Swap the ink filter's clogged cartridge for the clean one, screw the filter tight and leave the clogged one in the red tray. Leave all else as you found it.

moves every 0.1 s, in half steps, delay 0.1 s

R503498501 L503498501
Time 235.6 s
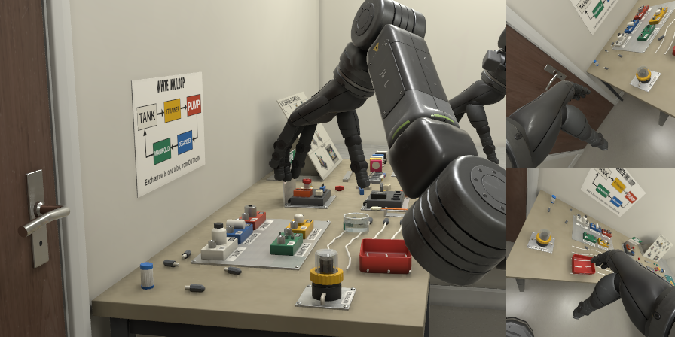C510 R588547561500600500424500565096t515488623i521606624m504606625r487607622l472604602e661513602 L522542493501600500576500435096t515512623i521394624m504394625r487393622l472396602e548538414

B502498503
B508492512
B516483525
B525474537
B532467548
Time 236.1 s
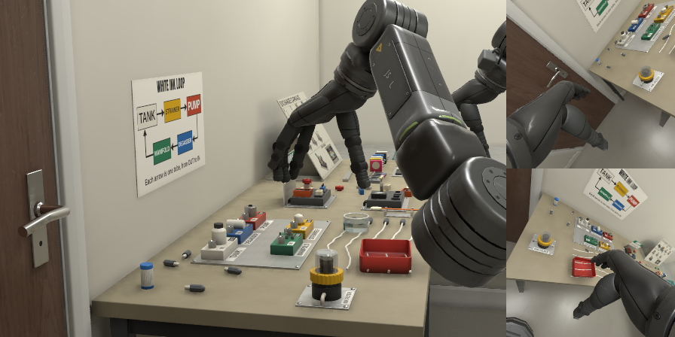C510 R585547563500600500421500561096t515488623i521606624m504606625r487607622l472604602e657513607 L522542492501600500579500439096t515512623i521394624m504394625r487393622l472396602e550538415

B538461556
B543457564
L499498498 B547454569
B549453572
B549452572
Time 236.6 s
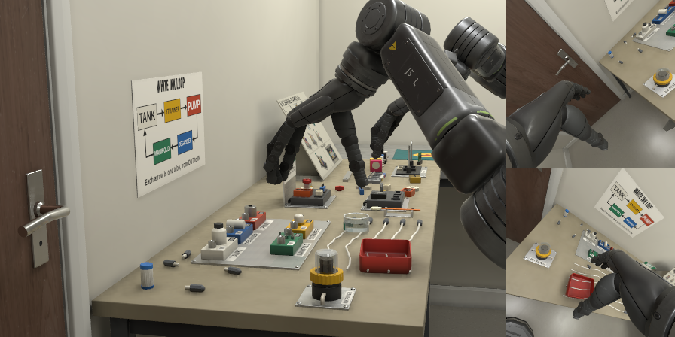C510 R565547574500600500409500542096t515488623i521606624m504606625r487607622l472604602e628513630 L519541491501600500591500458096t515512623i521394624m504394625r487393622l472396602e563538420

B548453571
B545456567
B541460560
B534466550
B527473540
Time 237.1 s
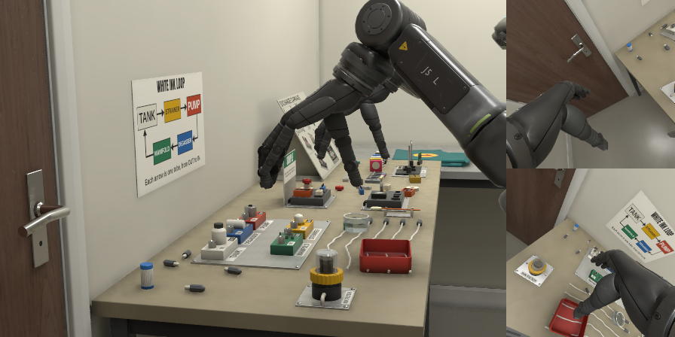C510 R544547580501600500402501521096t515488623i521606624m504606625r487607622l472604602e589512649 L517542489501600500598499479096t515512623i521394624m504394625r487393622l472396602e577538430

B518481528
B510489517
hold
hold
hold
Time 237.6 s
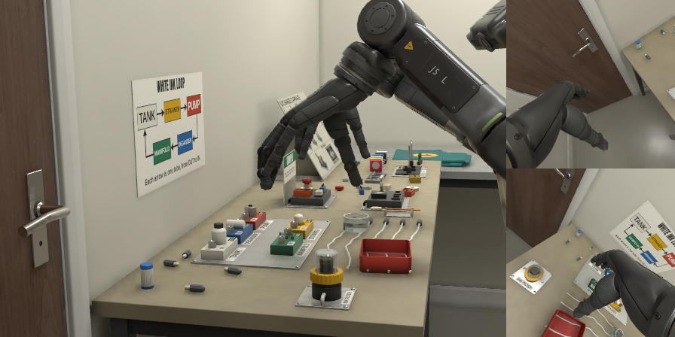C510 R535547580500600500401500512096t515488623i521606624m504606625r487607622l472604602e573512654 L517541487501600500599499488096t515512623i521394624m504394625r487393622l472396602e582538434

hold
hold
hold
hold
hold
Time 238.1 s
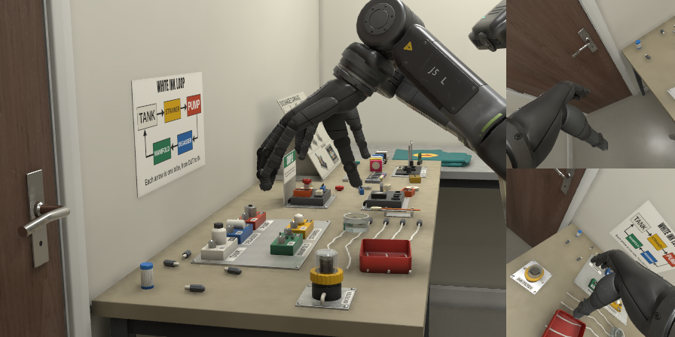C510 R535547580500600500401500512096t515488623i521606624m504606625r487607622l472604602e573513654 L516542487501600500599499488096t515512623i521394624m504394625r487393622l472396602e582538434

hold
R502498502 Lr500501500
Li501500500m501500500r500518501l500505503
Li502500500r500547490l503533506
Li502500500m502500500r502562461l507560489
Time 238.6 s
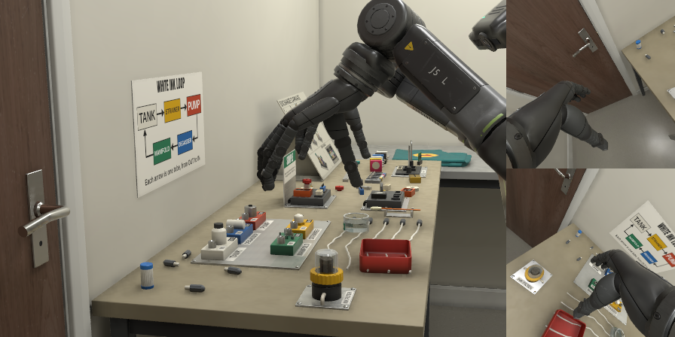C510 R535547580500600500401500512096t515488623i521606624m504606625r487607622l472604602e573513654 L517542487501600500599499488096t515512623i522395624m505394625r487405623l472399604e582538434

Lr503543450l507557460
Lr502517458l502528455
Lr501502481l501504470
Ll501499492
Lr500500498l501500496
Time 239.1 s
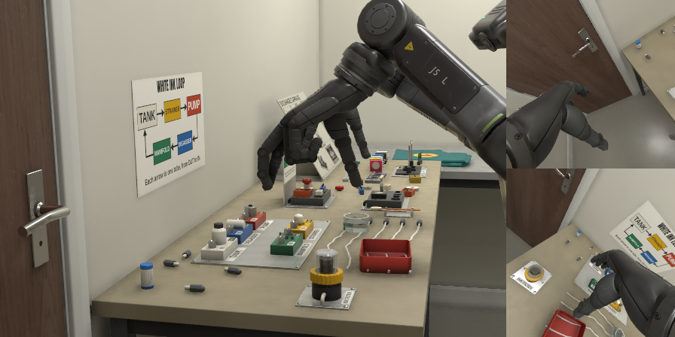C510 R535547580500600500401500512096t515488623i521606624m504606625r487607622l472604602e573513654 L517542487501600500599499488096t515512623i523394624m506394625r490460568l478461562e582538434

Rr500499500 Ll500500498
Ri501500500m501500500r500482501l500495503 Lr500500499l500500498
Ri502500500r501452490l503467506 Ll500500499
Ri502500500m502500500r502438461l507440489
Rr502457449l507443460
Rl502472455
